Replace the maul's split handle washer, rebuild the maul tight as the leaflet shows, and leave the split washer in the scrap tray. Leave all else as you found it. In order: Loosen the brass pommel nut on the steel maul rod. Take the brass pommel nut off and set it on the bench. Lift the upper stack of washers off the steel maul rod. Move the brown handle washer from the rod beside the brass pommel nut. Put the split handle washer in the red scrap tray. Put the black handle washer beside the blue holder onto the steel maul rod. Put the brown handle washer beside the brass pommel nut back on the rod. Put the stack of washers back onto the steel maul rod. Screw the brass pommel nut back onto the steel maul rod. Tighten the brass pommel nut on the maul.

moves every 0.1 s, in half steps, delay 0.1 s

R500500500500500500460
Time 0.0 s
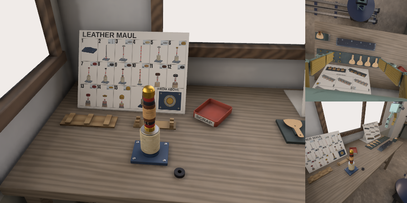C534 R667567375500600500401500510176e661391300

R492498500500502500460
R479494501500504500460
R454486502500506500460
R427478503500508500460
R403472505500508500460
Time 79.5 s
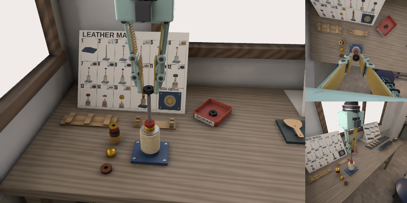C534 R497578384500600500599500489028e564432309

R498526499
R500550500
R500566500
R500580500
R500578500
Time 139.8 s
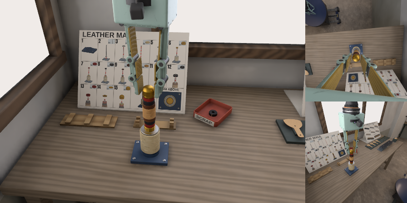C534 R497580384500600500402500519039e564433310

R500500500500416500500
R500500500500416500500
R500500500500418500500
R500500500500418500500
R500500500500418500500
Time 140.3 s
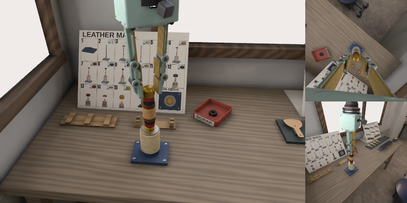C534 R497580384500600500415500447039e564433310

R500500500500418500500
R500500500500418500500
R500500500500418500500
R500500500500418500500
R500500500500418500500
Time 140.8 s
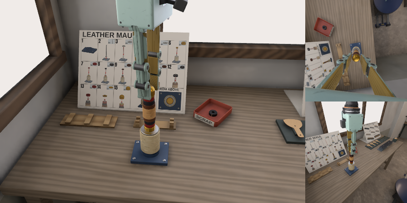C534 R497580384500600500468500405039e564433310

R500500500500418500500
R500500500500416500500
R500500500500418500500
R500500500500418500500
R500500500502418501500
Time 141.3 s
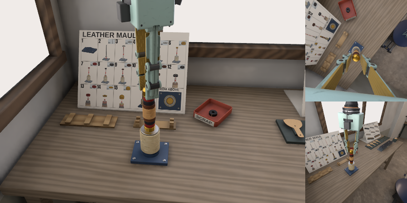C534 R497580384500600500548500412039e564433310

R500500500502418501500
R500500500500442500500
R500500500500474500500
hold
hold
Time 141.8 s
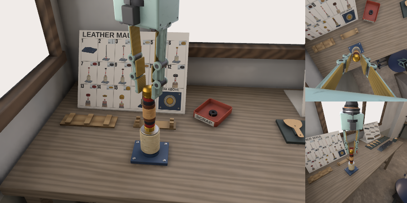C534 R497580384500600500580500440039e564433310

R500500500500502500460
hold
hold
hold
hold
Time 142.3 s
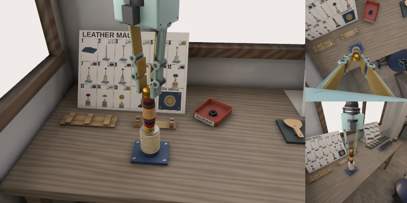C534 R497580384500600500579500439031e564433310

R500500500500524500500
R500500500500558500500
R500500500500578500500
R500500500500582500500
R500500500500584500500
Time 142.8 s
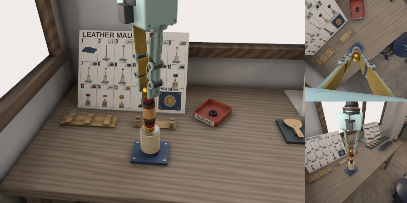C534 R497580384500600500541500409031e564433310

R500500500500584500500
R500500500500582500500
R500500500500582500500
R500500500500584500500
R500500500500584500500
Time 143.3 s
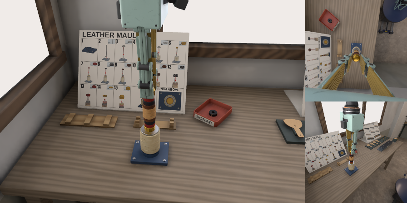C534 R497580384500600500467500406031e564433310

R500500500500584500500
R500500500500582500500
R500500500500582500500
R500500500499582502500
R500500500499584502500
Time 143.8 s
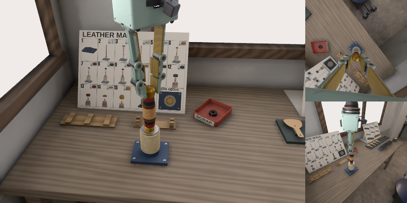C534 R497580384500600500411500454031e564433310

R500500500500584500500
R500500500500584500500
R500500500499582502500
R500500500499582502500
R500500500499584502500
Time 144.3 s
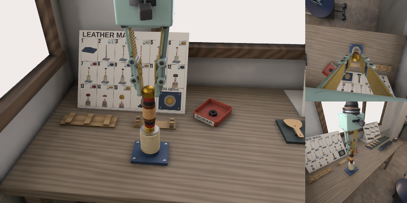C534 R497580384500600500404500528031e564433310

R500500500500584500500
R500500500500584500500
R500500500500582500500
R500500500500582500500
R500500500500566500500
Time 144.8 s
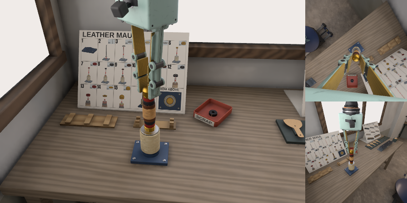C534 R497580384500600500449500586031e564433310

R500500500500536500500
hold
hold
R500500500500502500518
hold
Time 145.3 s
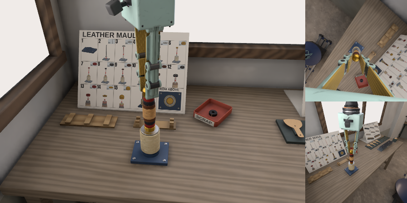C534 R497580384500600500462500593033e564433310

hold
hold
R500498500
R500486500
R500468500
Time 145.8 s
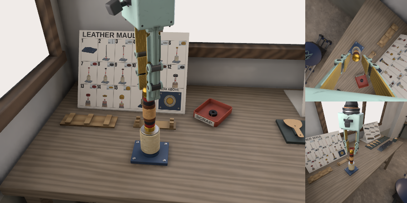C534 R497579384500600500463500593050e564433310

R500438500
R500416500
R500402500
R500406500
R500430500
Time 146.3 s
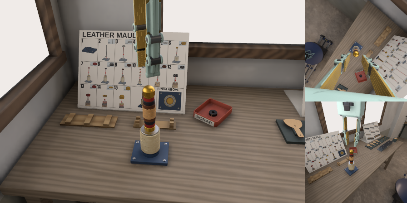C534 R497558384500600501463499593050e569424305

R500456500
R500482500
hold
hold
hold
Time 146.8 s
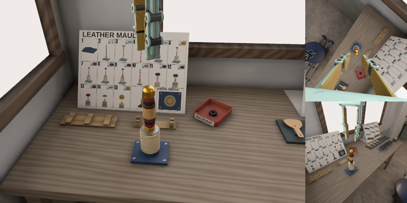C534 R497552384500600500463500593050e570422304

hold
hold
hold
hold
hold
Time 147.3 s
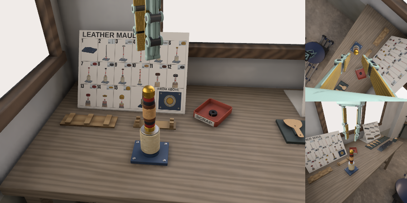C534 R497552384500600500463500593050e570422304

hold
hold
hold
hold
hold
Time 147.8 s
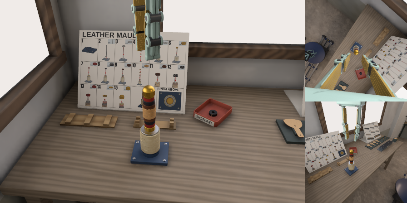C534 R497552384500600500463500593050e570422304

done
